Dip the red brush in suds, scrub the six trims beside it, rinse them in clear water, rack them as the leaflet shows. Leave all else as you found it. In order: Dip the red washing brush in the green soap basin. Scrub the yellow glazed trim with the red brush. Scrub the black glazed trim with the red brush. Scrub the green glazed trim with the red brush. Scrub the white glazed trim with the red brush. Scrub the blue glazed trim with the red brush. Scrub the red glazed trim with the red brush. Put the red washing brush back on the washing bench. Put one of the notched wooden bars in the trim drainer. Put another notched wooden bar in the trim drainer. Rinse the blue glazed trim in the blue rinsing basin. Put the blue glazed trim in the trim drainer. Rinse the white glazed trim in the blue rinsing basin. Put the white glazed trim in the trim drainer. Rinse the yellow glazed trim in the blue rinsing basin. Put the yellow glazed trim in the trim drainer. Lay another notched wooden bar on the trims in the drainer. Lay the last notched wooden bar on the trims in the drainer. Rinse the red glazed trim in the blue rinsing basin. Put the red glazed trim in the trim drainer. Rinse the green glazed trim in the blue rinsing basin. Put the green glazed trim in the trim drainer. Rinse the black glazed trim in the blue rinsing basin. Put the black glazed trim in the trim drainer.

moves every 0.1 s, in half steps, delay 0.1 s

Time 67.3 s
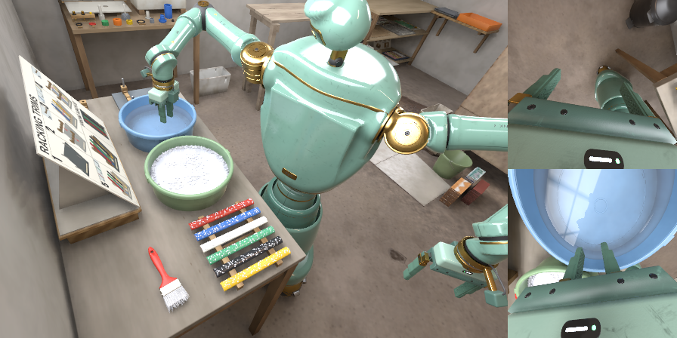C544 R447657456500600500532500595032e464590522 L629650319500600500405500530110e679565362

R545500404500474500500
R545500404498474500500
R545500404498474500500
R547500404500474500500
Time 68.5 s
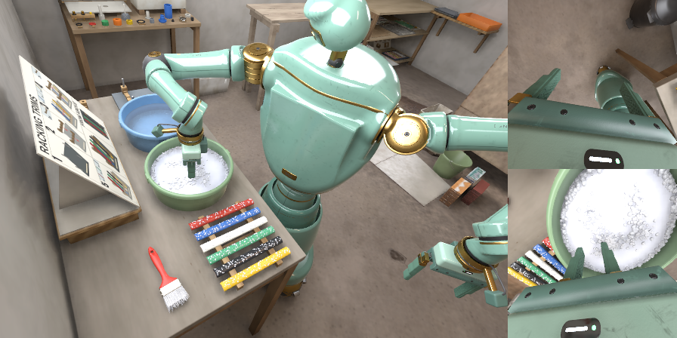C544 R479657394500600501474499597032e443610452 L629650319500600500405500530110e679565362

R559498413498474500500
R559498413498474500500
R559500415498476500500
R550500431498480500500
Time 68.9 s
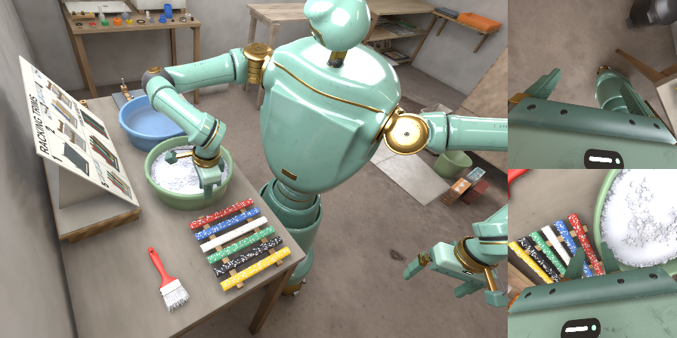C544 R493657372500600501455499589032e451609430 L630650319500600500405500530110e679565362

R537498449498484500500
R519498473
hold
R500500502498500500500
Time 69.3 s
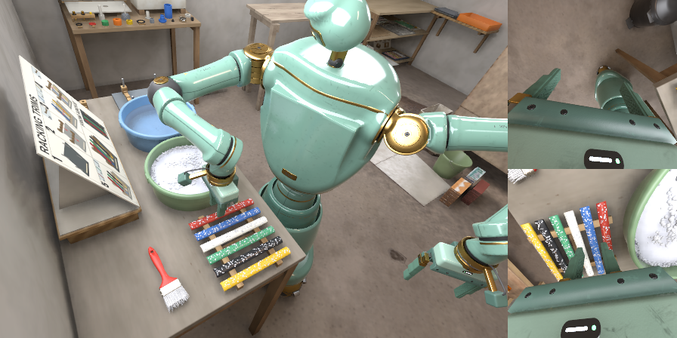C544 R498657365500600501448499586032e456608423 L630650319500600500405500530110e679565362

hold
hold
R500500500
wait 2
R511518506
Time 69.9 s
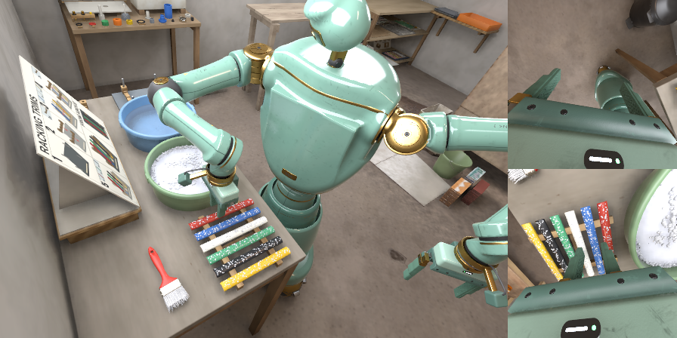C544 R498657365500600500448500586032e456608423 L629650319500600500405500530110e679565362

R524540514
R535560520
R540572525500498500500
R533572520
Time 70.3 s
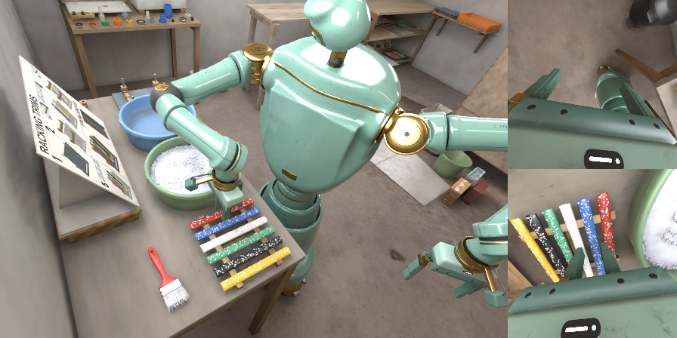C544 R503667368500600500448500585032e457617423 L630650319500600500405500530110e679565362

R522566514
R511556506
R504542503
R502524500
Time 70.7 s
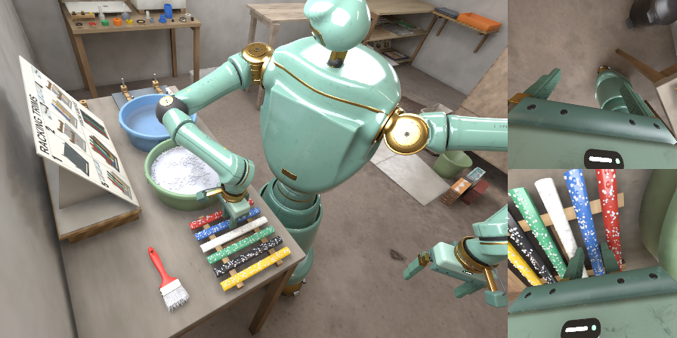C544 R507681371500600500447499585032e460624424 L629650319500600500405500530110e679565362

hold
hold
R500498502500500498468
hold
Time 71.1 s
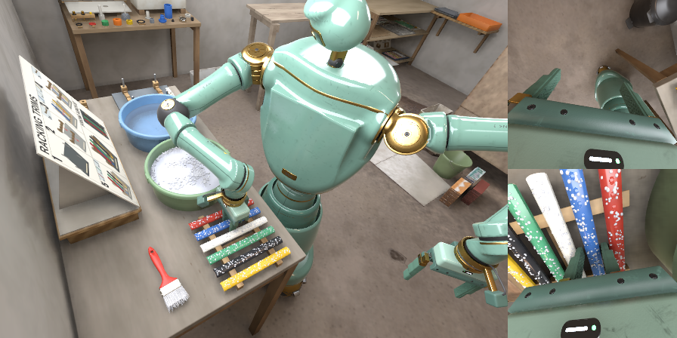C544 R508683371500600500447500585031e460625424 L630650319500600500405500530110e679565362

hold
hold
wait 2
R500474502
R500446502
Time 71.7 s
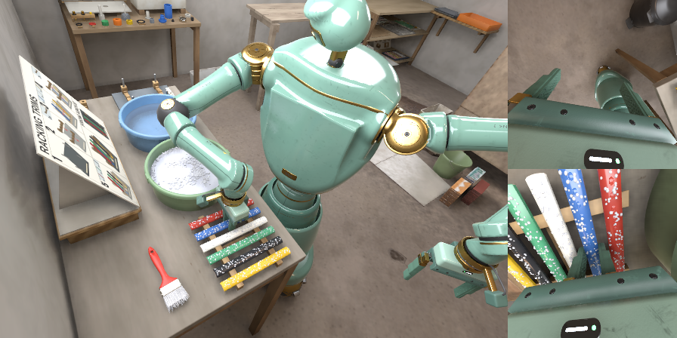C544 R508679371501600500447500585023e459624424 L629650319500600500405500530110e679565362

R500422500
R497412504
R484410513
R465422528e471458528
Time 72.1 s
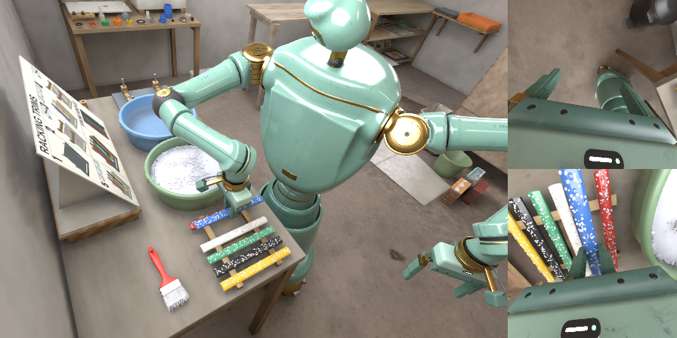C544 R506663372500600500447500585023e456613424 L630650318499600500405499530110e679565362

R441452547
R425482560
R418498565500500502500
R420500567
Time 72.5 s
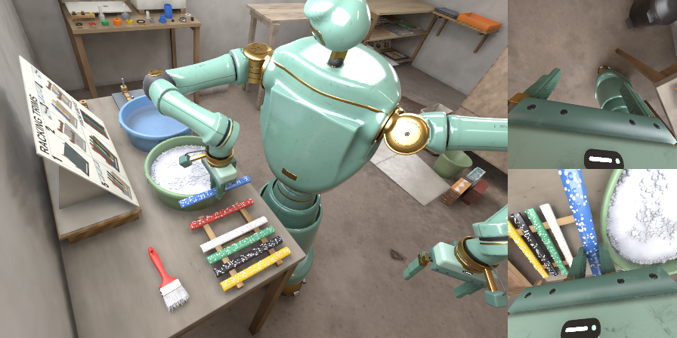C544 R492657383500600499447501585023e447609439 L629650319499600500405499530110e679565362

R422500574
R424500576
R428500579
R433500582
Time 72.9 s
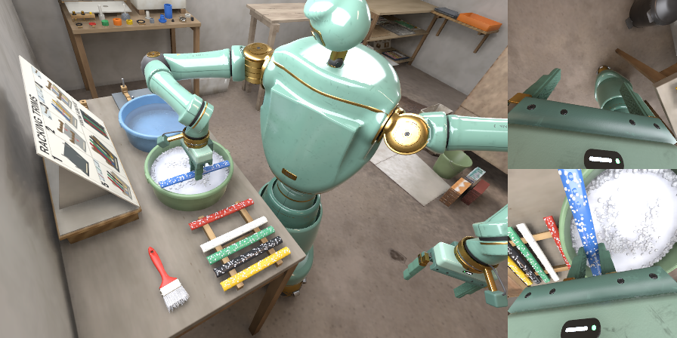C544 R476657399500600499447501585023e442607463 L629650319499600500405499530110e679565362

R435500584
R439500587
R441500587
R442500588
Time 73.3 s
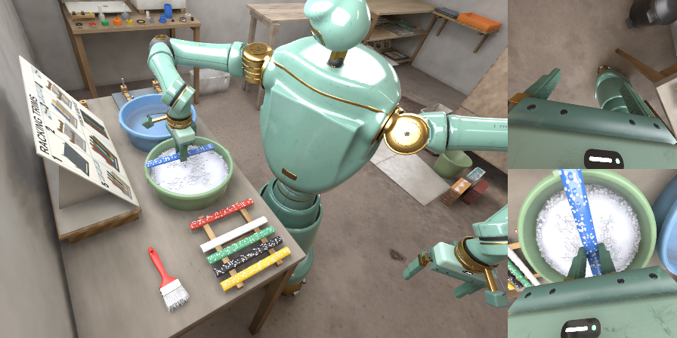C544 R463657418500600499447501585023e444603487 L629650319499600500405499530110e679565362

R444500590
R446500590
R450498591
R452498593
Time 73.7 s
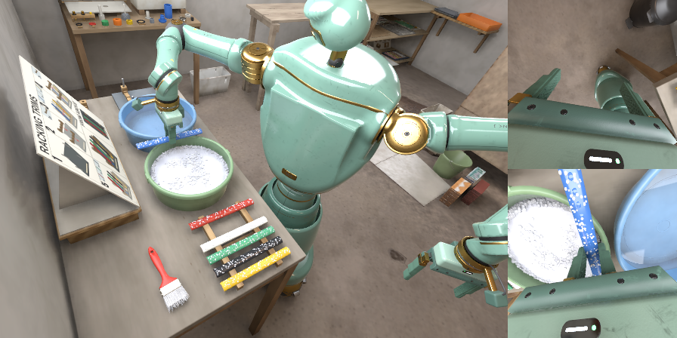C544 R451657437500600500447500585023e453597509 L629650319499600500405499530110e679565362

R453500596
R458500594
R461500597
R465498596e562478553
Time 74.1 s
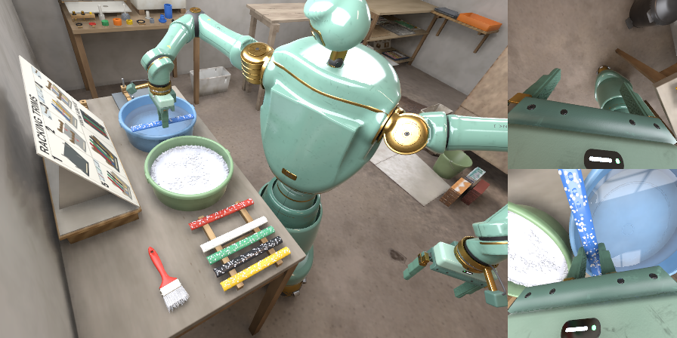C544 R442657458500600500447500585023e466591525 L629650319499600500405499530110e679565362

R472498578e550488541
R480500555
R489500531
hold
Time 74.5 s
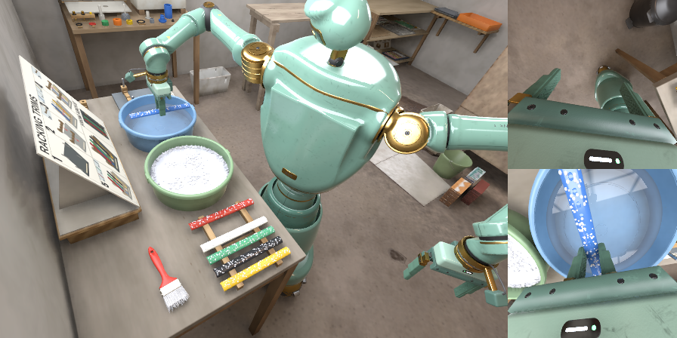C544 R438657471500600500447500585023e474589531 L630650319499600500405500530110e679565362

hold
R500498500
hold
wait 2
R500526498
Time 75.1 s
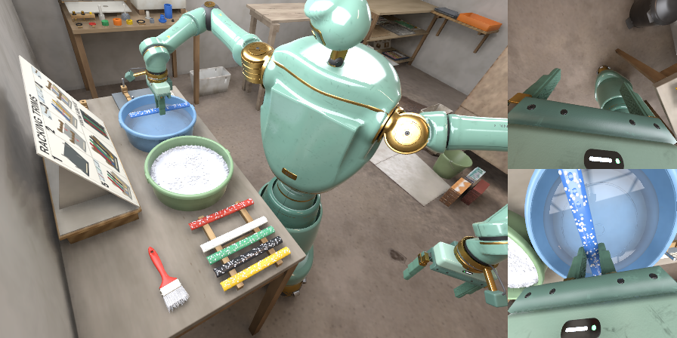C544 R438657471500600500447500585023e474588531 L629650319500600500405500530110e679565362

R498554498
R496576497
R496582499
R491568515e491516494
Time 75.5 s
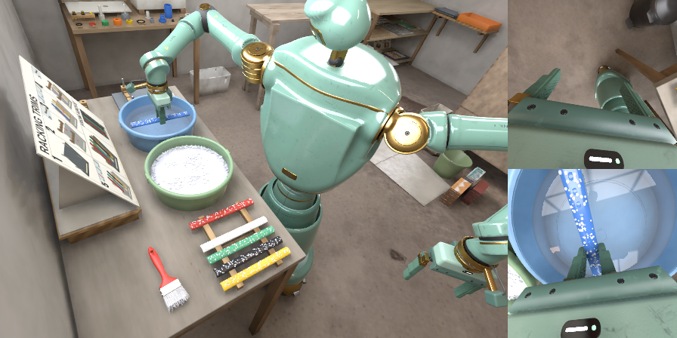C544 R437674471500600501447500585023e470591528 L629650319500600500405500530110e679565362

R482546532
R475524540
R477508539
R497500508
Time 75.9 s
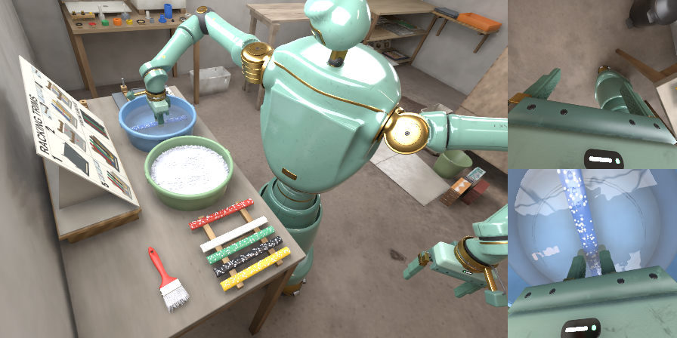C544 R433678478500600500447500585023e471591529 L629650319500600500405500530110e679565362

R516498476
R525498460
R522498465
R505500495
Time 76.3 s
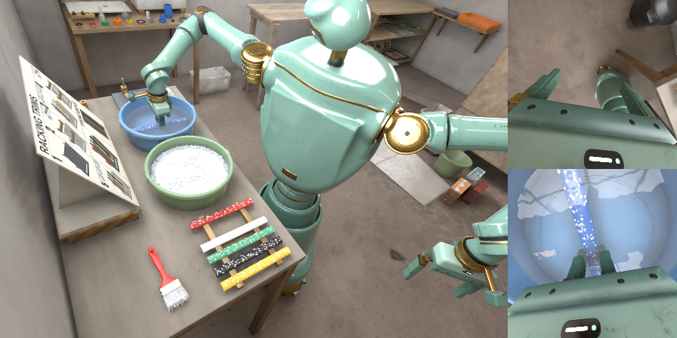C544 R437678471500600500447500585023e469592527 L629650319500600500405500530110e679565362

R483500528
R475500540
R478498537
R486498524
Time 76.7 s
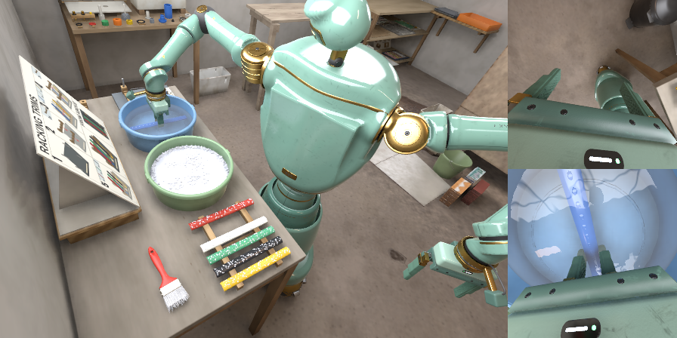C544 R433678478500600500447500585023e471591529 L629650319500600500405500530110e679565362

hold
hold
hold
hold
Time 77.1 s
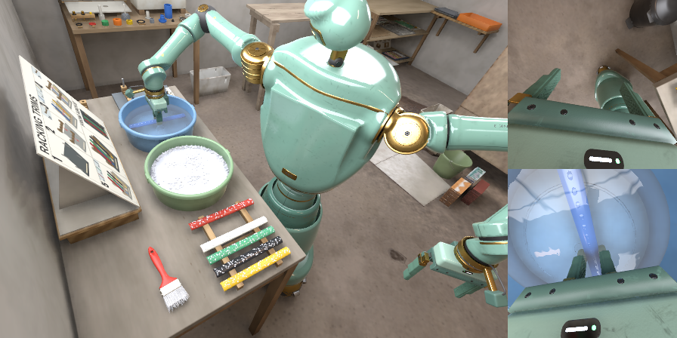C544 R432678479500600500447500585023e472590529 L629650319500600500405500530110e679565362

hold
R502500500
hold
R500500500
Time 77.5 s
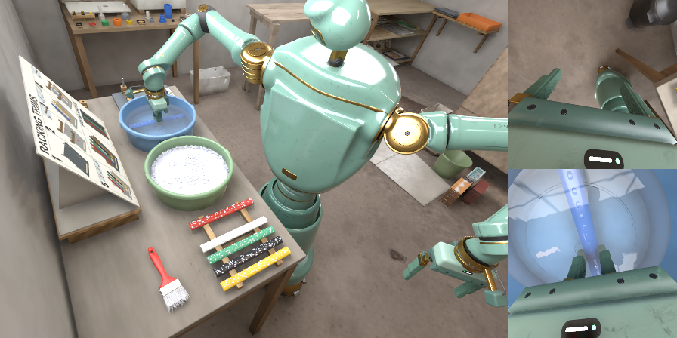C544 R432678479500600500447500585023e472590529 L629650319500600500405500530110e679565362

hold
hold
R513500482e498508500
R524498466
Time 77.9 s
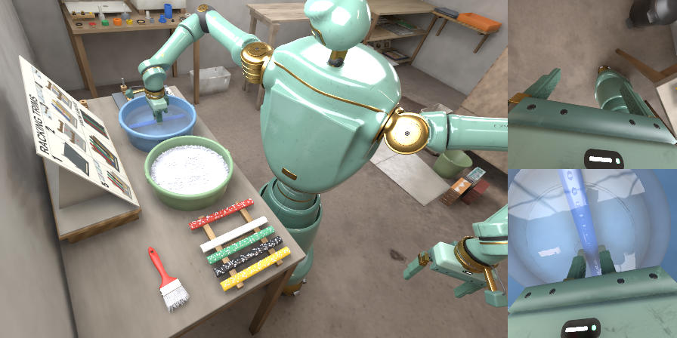C544 R433678478500600500447500585023e471591529 L629650319500600500405500530110e679565362

R525498458
R522498465
R505492495
R486484524
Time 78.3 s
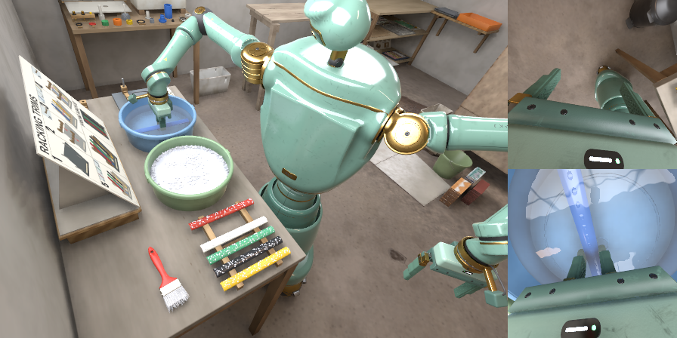C544 R437678472500600500447499585023e469592528 L629650319500600500405500530110e679565362

R486470524
R494460509
R500466502
R502478500
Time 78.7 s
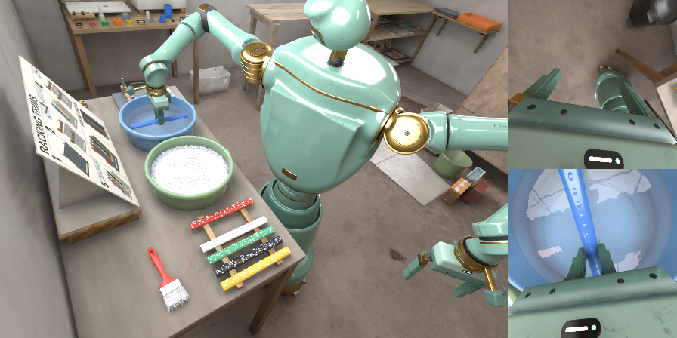C544 R435671475500600500447500585023e473590530 L630650319500600500405500530110e679565362

R500484500
R500486500
R500486500
R500484500
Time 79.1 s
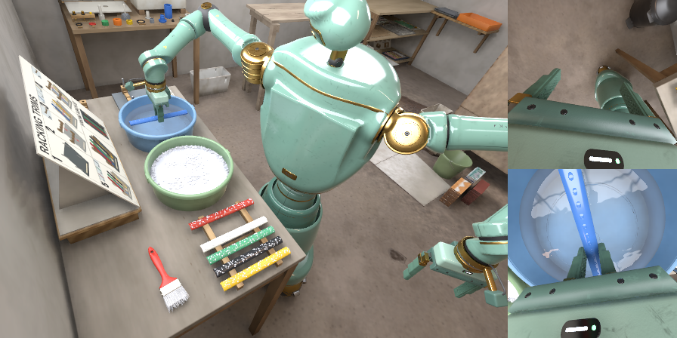C544 R435668475500600500447500585023e473589530 L629650319500600500405500530110e679565362

R500484500
R500486500e505504505
R500486500
R500484500
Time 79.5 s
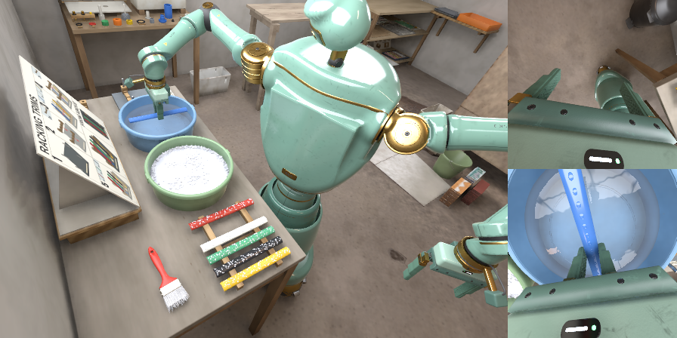C544 R435664475500600500447500585023e474589531 L629650319500600500405500530110e679565362

R502484500
R502484500
R500486502
R500484502
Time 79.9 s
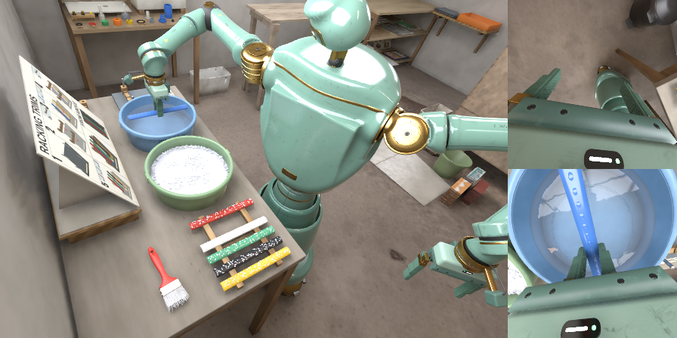C544 R435661475500600500447500585023e475588531 L629650319500600500405500530110e679565362

R500482502
R497482506
R482484525
R465488551
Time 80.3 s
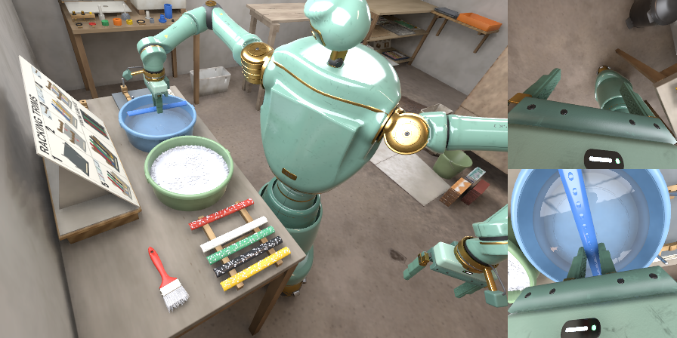C544 R433658477500600500447500585023e476587532 L630650319500600500405500530110e679565362

R451494573e518496511
R443500582e513500508
R441502585e506498503
R439502587e500498500
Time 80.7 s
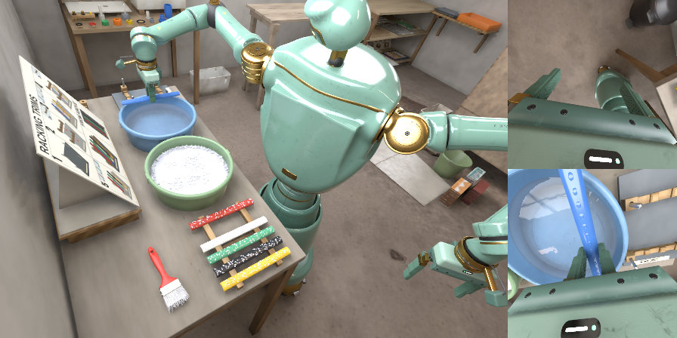C544 R420657496500600500447500585023e479586534 L629650319499600500405499530110e679565362

R439500587e494500497
R443502584e487500492
R454502569e487504492
R465500551
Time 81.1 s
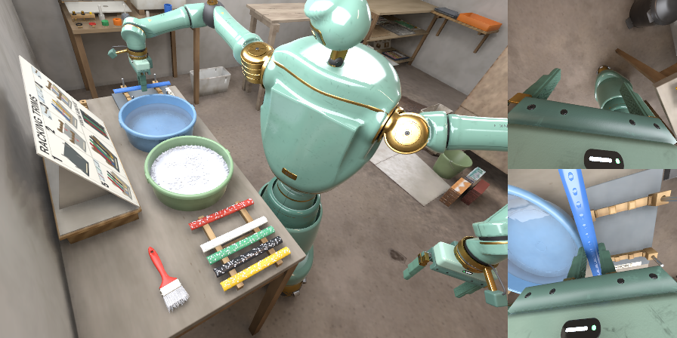C544 R410658511501600500447501585023e477587532 L629650319499600500405499530110e679565362

R481498527
R494500509
hold
hold
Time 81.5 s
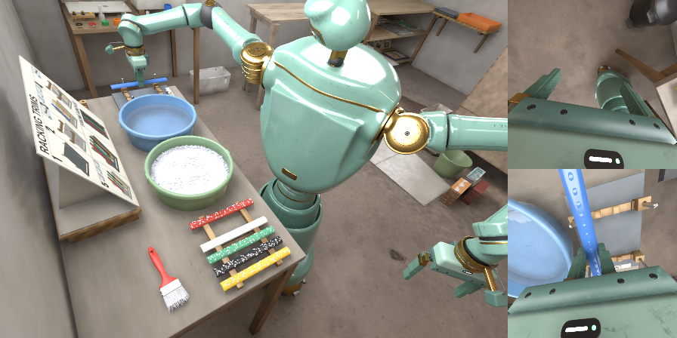C544 R408658514500600500447500585023e476587532 L630650319500600500405500530110e679565362

hold
hold
R500498500
hold
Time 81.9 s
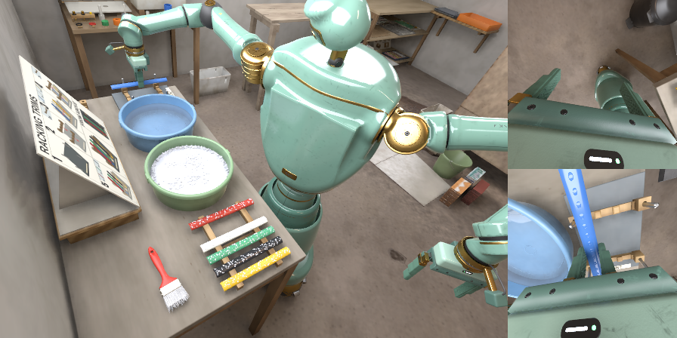C544 R408658514500600500447500585023e476587532 L629650319500600500405500530110e679565362

hold
hold
R500500500498500500500
hold
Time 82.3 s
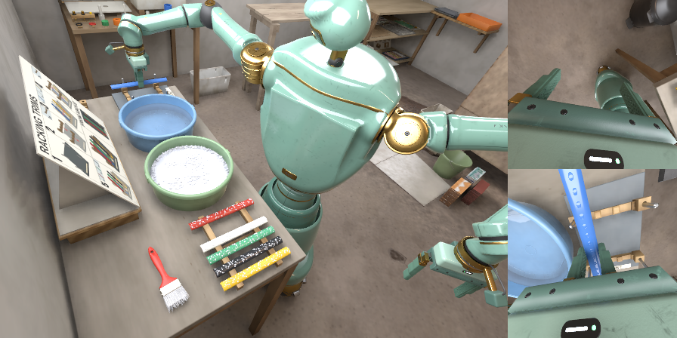C544 R408658514500600500447500585023e476587532 L629650319500600500405500530110e679565362

hold
hold
hold
hold
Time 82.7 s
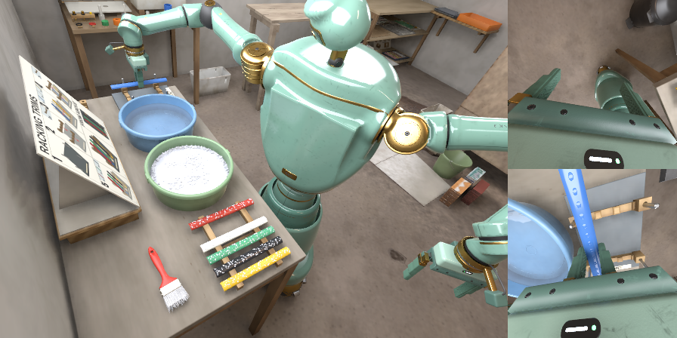C544 R408658514500600500447500585023e476587532 L629650319500600500405500530110e679565362

hold
R502502502
R509518506
R516540511
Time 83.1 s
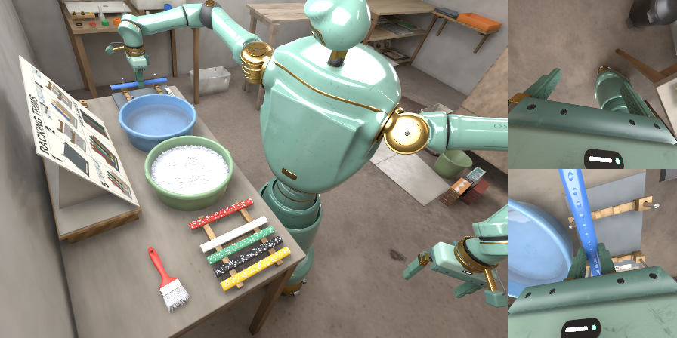C544 R408660515500600500447500585023e476587532 L629650319500600500405500530110e679565362

R524560516502500500500
R527572519
R520566514e503522505
R511554508e500522502
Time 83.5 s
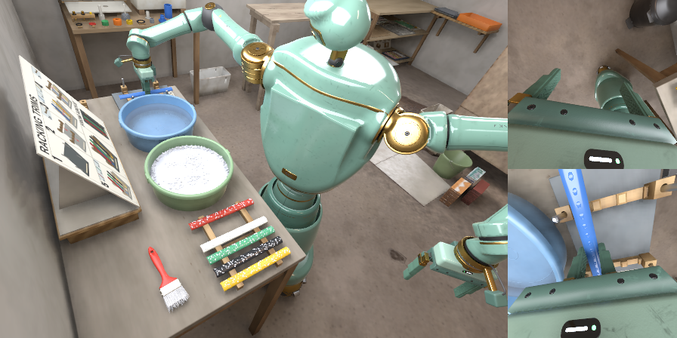C544 R413675518500600500447500585023e477591533 L630650319500600500405500530110e679565362

R504540503
R502528500
R500514500
hold
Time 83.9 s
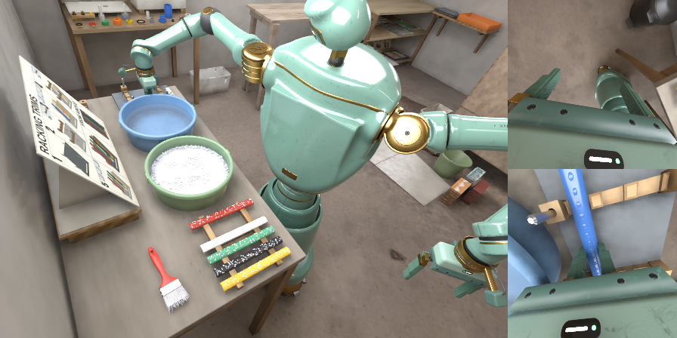C544 R414680518500600500447500585023e476593533 L629650319500600500405500530110e679565362

hold
R500500500500500500515
R500500500500500500509
hold
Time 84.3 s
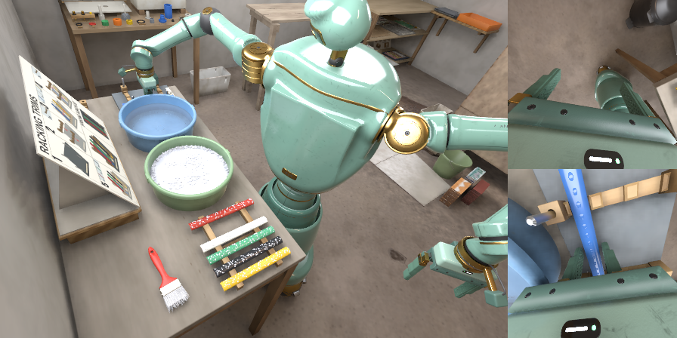C544 R414680518500600500447500585038e476593533 L629650319500600500405500530110e679565362

hold
hold
hold
hold
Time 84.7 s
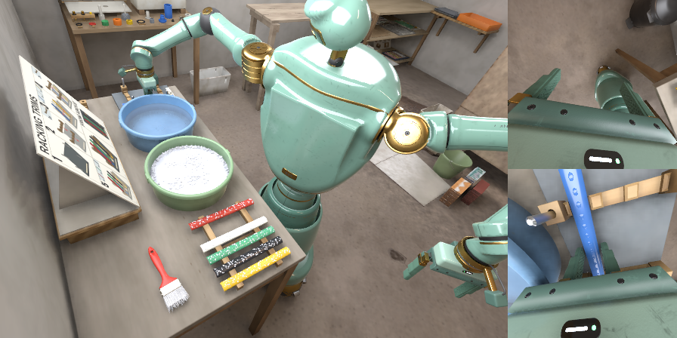C544 R414680518500600500447500585032e476593533 L629650319500600500405500530110e679565362

hold
R502472500
R502444500
R500420500
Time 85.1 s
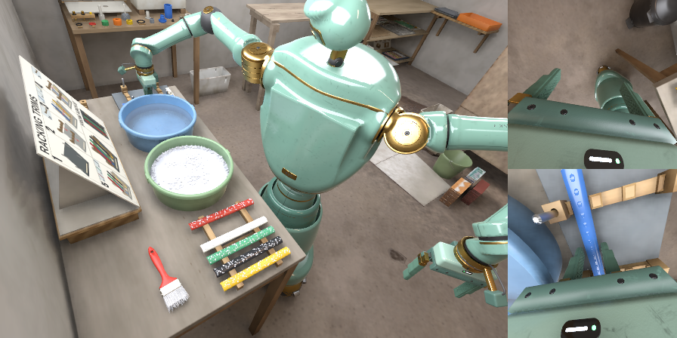C544 R414672518500600501447500585032e478591534 L629650319500600500405500530110e679565362

R503408494e521474510
R510420467
R521442437
R529470414
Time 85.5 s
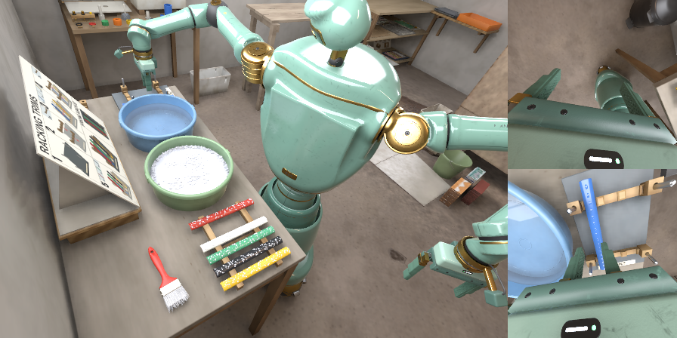C544 R416657509500600501447499585032e481585535 L630650319500600500405500530110e679565362

R531490404
R532498396e480508488
R534500398e474514485
R536498399e470514483
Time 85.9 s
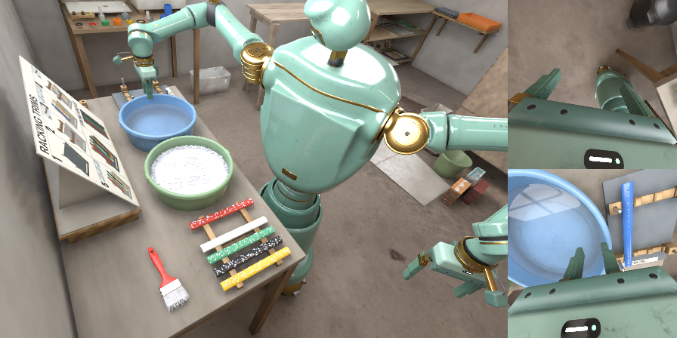C544 R422657490500600501447499585032e478586533 L629650319500600500405500530110e679565362

R539498399e467514480
R539500401
R541500401
R543500404
